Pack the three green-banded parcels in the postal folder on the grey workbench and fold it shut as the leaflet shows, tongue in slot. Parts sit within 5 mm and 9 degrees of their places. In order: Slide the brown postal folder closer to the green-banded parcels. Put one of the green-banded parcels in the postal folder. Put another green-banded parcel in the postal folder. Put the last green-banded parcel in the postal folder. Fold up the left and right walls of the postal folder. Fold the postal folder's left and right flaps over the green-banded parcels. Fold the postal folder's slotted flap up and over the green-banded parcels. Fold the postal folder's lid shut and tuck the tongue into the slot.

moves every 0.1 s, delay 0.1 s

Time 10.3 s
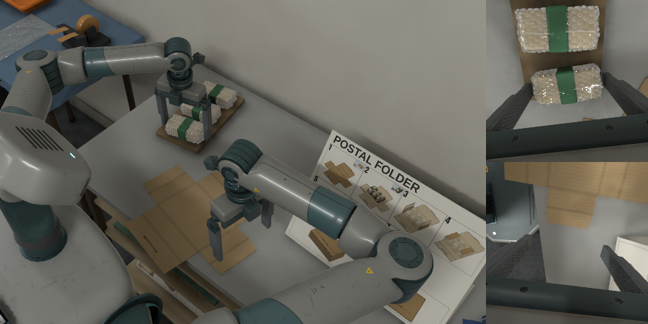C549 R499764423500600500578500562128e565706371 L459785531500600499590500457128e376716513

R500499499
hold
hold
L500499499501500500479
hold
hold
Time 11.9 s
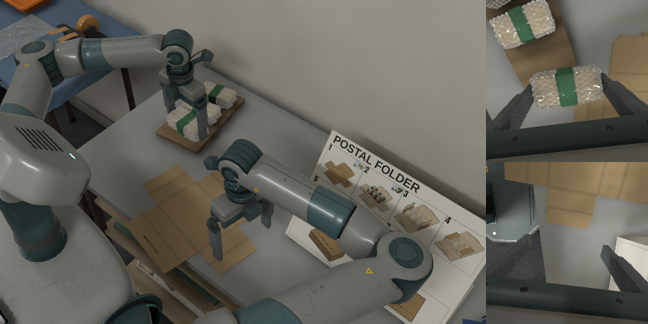C549 R499763423500600500578500562128e565706371 L463767513500600501564501423112e378710515

L516499433499547501500
L516499433499546500500
L516499433499546500500
L516499433499546500500
L516499434500546501500
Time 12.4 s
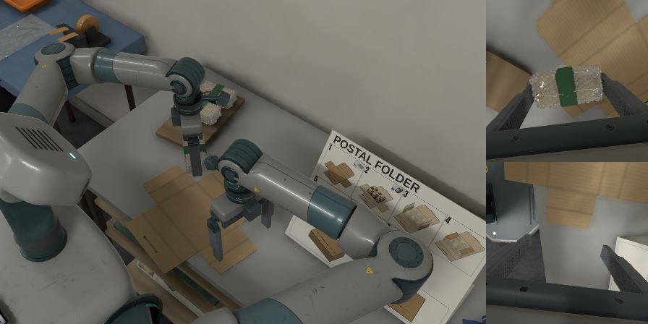C549 R499763423500600500578500562128e565706371 L470767485500600500500500400112e391712515

L516499434500546500500
L515499434500546500500e551503493
L515502434499546500500e553504490
L514507436499545501500
L512515447500537500500
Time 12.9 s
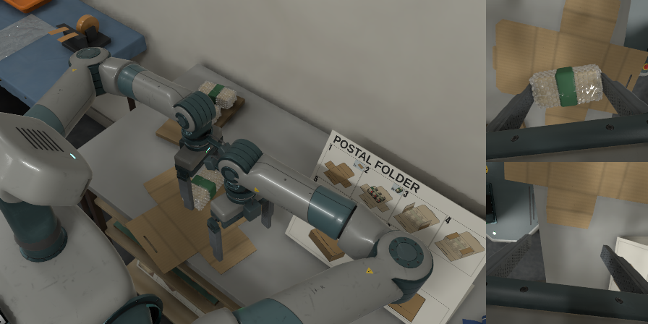C549 R499763423500600500578500562128e565706371 L476768458500600500437500423112e413714512

L508523465500524500500
L504523482499512500500
L501516493
L500506497
hold
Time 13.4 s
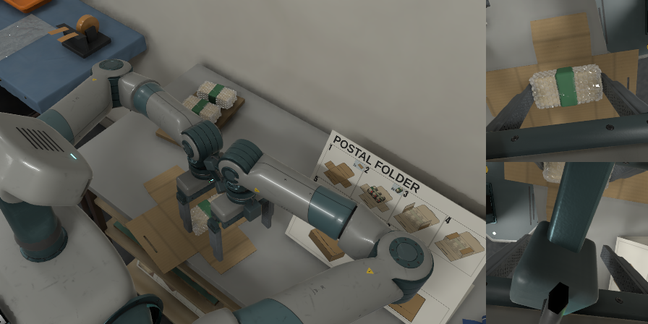C549 R499763423500600500578500562128e565706371 L479776449500600500421499438112e420719509

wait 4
L499499500
L499500500
hold
hold
hold
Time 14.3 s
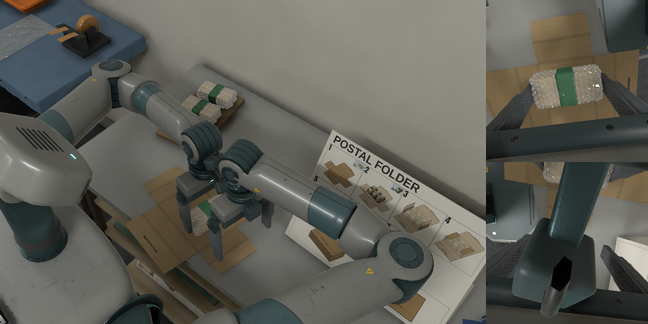C549 R499763423500600500578500562128e565706371 L478777449500600500421500438112e420720509

L499507499
L499516499
L499525499
L499528500
L499524499
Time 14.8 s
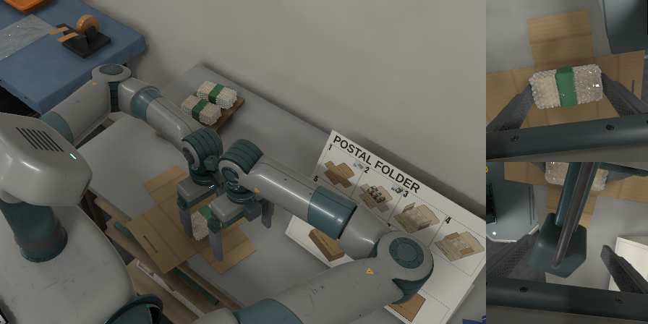C549 R499763423500600500578500562128e565706371 L478784449499600500421499438112e418724508

L499518499501500499500
hold
hold
L500500500
hold
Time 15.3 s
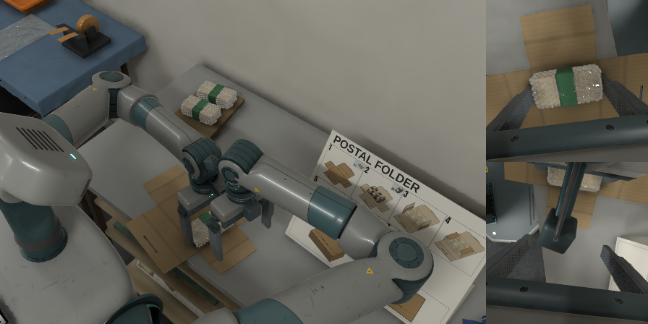C549 R499763423500600500578500562128e565706371 L478789449500600500421500438112e417727507

hold
hold
L500499499500500500516
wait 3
L499491499
L499478499
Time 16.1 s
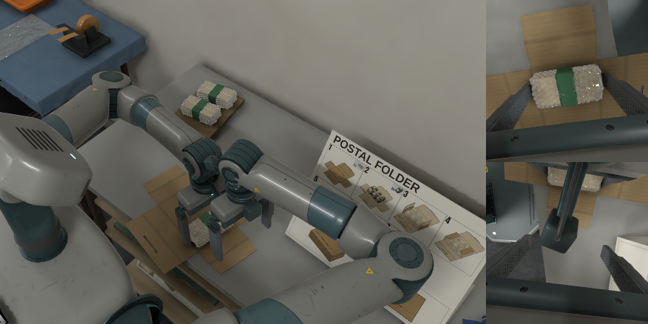C549 R499763423500600500578500562128e565706371 L478789449500600500421500438128e417727507

L499461501500499500500
L499446505500497500500
L498447518500489500500
L495460538500479500500
L493477555500470500500
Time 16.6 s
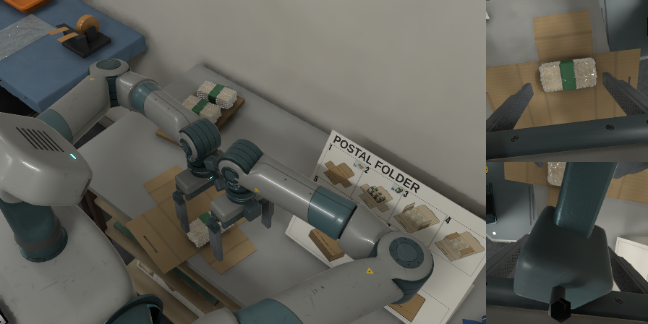C549 R500763423500600500578500562128e565706371 L478771453501600500426501433128e416715511

L492489566500465500500
L492496569500463500500
L492498570500462500500
L492499569500462500500
L492499570501461500500e470493503
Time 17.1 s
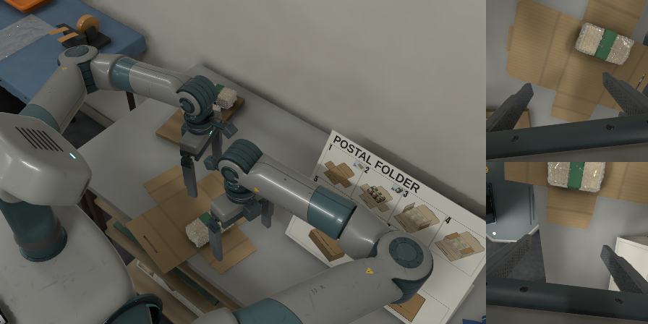C549 R499763423500600500578500562128e565706371 L475767481500600499470499405128e397712515

L492499570501462500500e475493502
L493499570501462500500e481495501
L492499569501462500500e485495501
L492499569501462500500
L492498570501462500500
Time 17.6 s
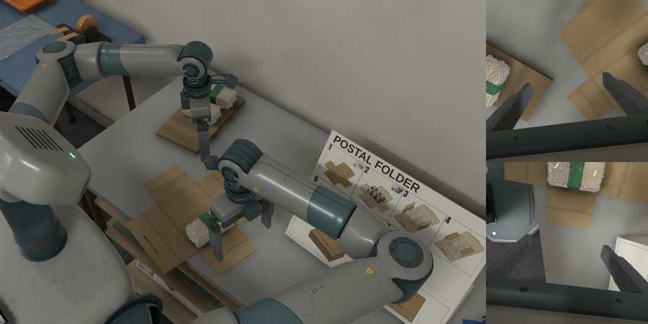C549 R499764423500600500578500562128e565706371 L472768511500600499526499403128e387710515

L493498570501462500500
L493498569501462500500
L493498569502462500500
L494503560502467500500
L496513545502475500500
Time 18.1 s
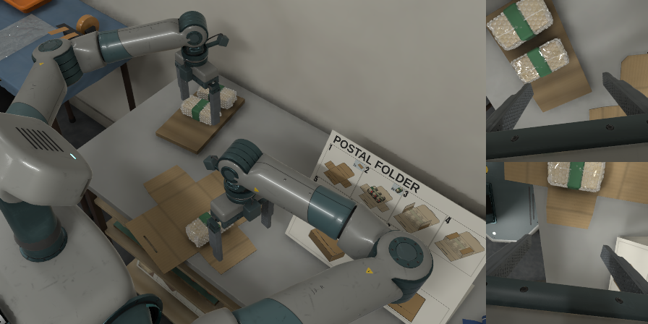C549 R499763423500600500578500562128e565706371 L469767541500600499574499432128e389709515

L498517526501485500500
L499512512
hold
hold
L501499498
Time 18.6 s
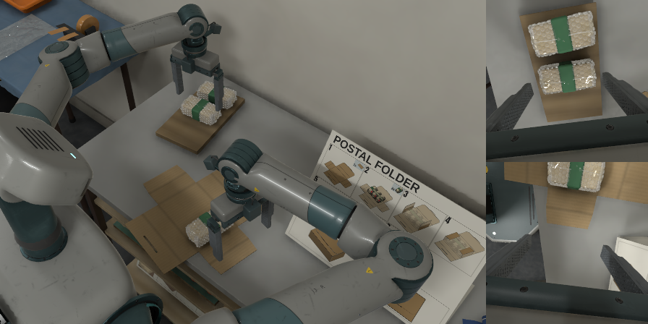C549 R499763423500600500578500562128e565706371 L468772551500600499585500447128e391710515

hold
hold
hold
L501498498
hold
L501498498
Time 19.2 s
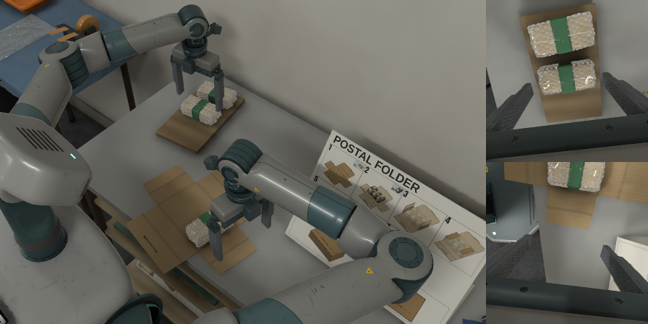C549 R499763423500600500578500562128e565706371 L468772551500600500584500446128e391710515

hold
hold
L500511498
L500524499
L500534499e503514497
L500533499e503513497
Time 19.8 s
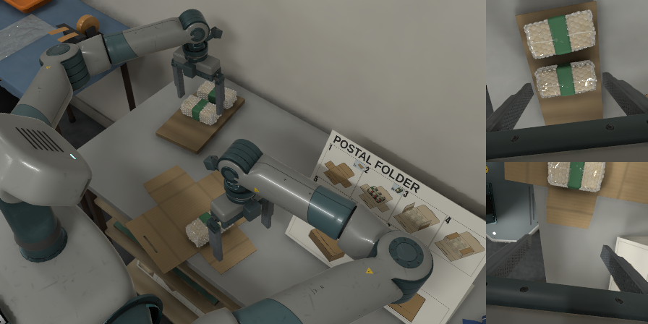C549 R499763423500600500578500562128e565706371 L468779551500600499584500446128e391713515

L500523499
hold
hold
hold
hold
hold
